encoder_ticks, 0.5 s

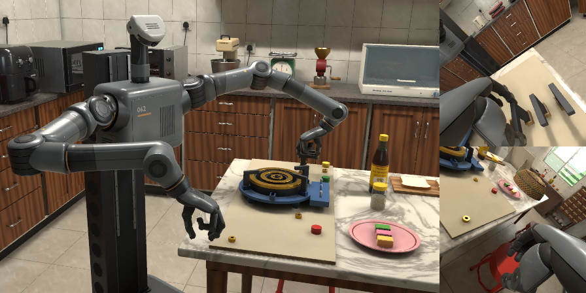R joints 32 78 -31 116 85 -56 -4, 564 -250 123, 0 -1 -100, 71 70 0, 30, tips 17 23 123, 26 70 125, 6 70 124, -13 40 66. L joints 87 87 -120 63 134 -101 -164, 386 609 85, 0 0 -100, 80 60 0, 32, tips 15 -13 124, 26 -78 125, 6 -44 64, -13 -42 57. Torso joints 559. Base. Camera 1270 -1042 681, -61 74 -29, 77 64 2
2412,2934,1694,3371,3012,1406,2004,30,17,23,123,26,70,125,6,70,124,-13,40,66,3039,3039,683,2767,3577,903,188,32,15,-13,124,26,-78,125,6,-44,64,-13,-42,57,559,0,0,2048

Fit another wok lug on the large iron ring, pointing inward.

2411,2934,1695,3371,3013,1406,2004,31,16,23,123,26,70,125,6,70,124,-13,40,67,3162,3168,713,2996,3505,859,304,17,22,-48,115,23,-43,113,6,-45,63,-13,-42,57,559,0,0,2048
